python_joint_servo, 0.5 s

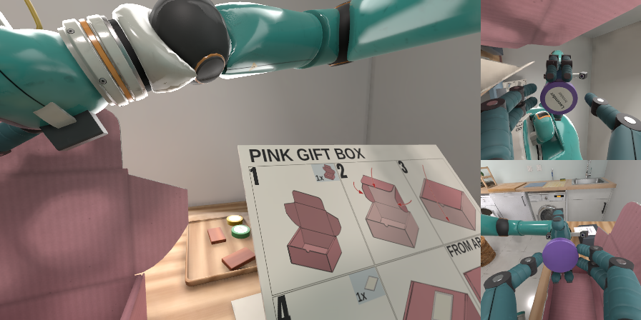R joints 110 65 -96 133 -145 15 -22, 395 54 257, 27 85 -45, 95 -32 -2, 48, tips 0 -35 145, 12 31 146, -12 30 146. L joints 39 40 -28 90 -17 74 -91, 399 69 253, -28 -85 45, 13 43 90, 73, tips 0 46 145, 12 -44 147, -12 -44 147. Torso joints 471. Base. Head -43 5. Camera 175 -63 267, 73 -68 -10, -68 -73 0
right.servo_j([1.917, 1.142, -1.672, 2.313, -2.526, 0.265, -0.388])
right.gripper.move(0.048)
right.move_thumb(0.000, -0.035, 0.145)
right.move_index(0.012, 0.031, 0.146)
right.move_middle(-0.012, 0.030, 0.146)
left.servo_j([0.685, 0.696, -0.493, 1.574, -0.292, 1.290, -1.595])
left.gripper.move(0.073)
left.move_thumb(0.000, 0.046, 0.145)
left.move_index(0.012, -0.044, 0.147)
left.move_middle(-0.012, -0.044, 0.147)
torso.move(0.471)
base.move(0.000, 0.000, 0.000)
head.move(-0.751, 0.095)

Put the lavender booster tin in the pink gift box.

right.servo_j([1.923, 1.142, -1.680, 2.308, -2.522, 0.252, -0.394])
right.gripper.move(0.033)
right.move_thumb(0.000, -0.026, 0.144)
right.move_index(0.012, 0.025, 0.145)
right.move_middle(-0.012, 0.023, 0.145)
left.servo_j([0.686, 0.692, -0.495, 1.570, -0.294, 1.290, -1.597])
left.gripper.move(0.049)
left.move_thumb(0.000, 0.033, 0.145)
left.move_index(0.012, -0.032, 0.147)
left.move_middle(-0.012, -0.032, 0.147)
